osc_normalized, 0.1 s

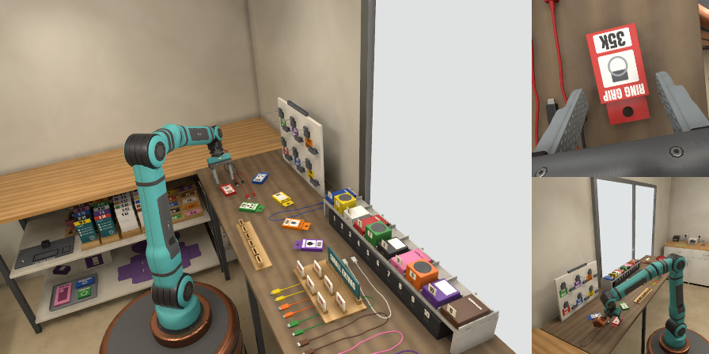R 432 382 857, 2 -40 -91, -100 -5 0, 66. Camera 97 -1264 1759, 28 83 -48, 92 -37 -11

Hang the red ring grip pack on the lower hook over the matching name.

[0.000, -0.002, -0.027, 0.000, 0.000, 0.000, -0.20]
